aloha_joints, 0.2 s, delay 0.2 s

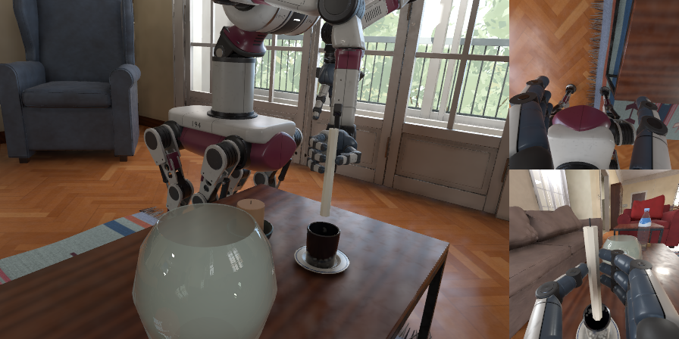R joints 123 -10 -7 82 79 84 88, 678 -429 223, 37 -93 2, -93 -37 1, 14, tips 0 -17 145, 23 15 146, 0 14 146, -23 14 146. L joints 139 2 61 119 85 60 26, 459 -35 248, 0 0 -100, 0 -100 0, 126, tips 0 76 145, 23 -74 147, 0 -74 147, -23 -74 147. Torso joints 8. Camera 1004 -1091 424, -59 75 -31, 78 63 5
[2.418, 0.032, 1.069, 2.069, 1.485, 1.054, 0.446, 1.00, 0.000, 0.076, 0.145, 0.023, -0.074, 0.147, 0.000, -0.074, 0.147, -0.023, -0.074, 0.147, 2.150, -0.173, -0.127, 1.434, 1.379, 1.470, 1.545, 0.11, 0.000, -0.017, 0.145, 0.023, 0.015, 0.146, 0.000, 0.014, 0.146, -0.023, 0.014, 0.146, 0.008]

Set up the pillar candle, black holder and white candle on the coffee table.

[2.419, 0.032, 1.069, 2.069, 1.485, 1.054, 0.446, 1.00, 0.000, 0.076, 0.145, 0.023, -0.074, 0.147, 0.000, -0.074, 0.147, -0.023, -0.074, 0.147, 1.965, -0.135, -0.149, 1.180, 1.370, 1.483, 1.472, 0.00, 0.000, -0.007, 0.141, 0.023, 0.009, 0.144, 0.000, 0.009, 0.144, -0.023, 0.008, 0.144, 0.008]
